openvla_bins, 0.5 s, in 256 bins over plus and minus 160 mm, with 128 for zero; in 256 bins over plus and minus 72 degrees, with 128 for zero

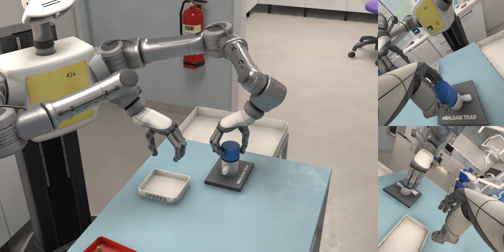R -64 75 1361, 12 88 47, 92 8 -38, 59, tips 12 13 134, 25 88 136, 7 89 135, -11 89 131. L 130 72 1482, 2 87 48, 100 1 -4, 55, tips 13 -15 134, 26 -86 136, 6 -86 136, -11 -78 132. Base. Camera 911, -2 -87 -50

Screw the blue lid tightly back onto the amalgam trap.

128 128 128 128 128 128 145 128 128 128 128 128 128 128 128 128 128 128 128 129 128 127 127 116 121 170 127 135 127 127 121 128 128 121 128 128 117 128 128 128 128
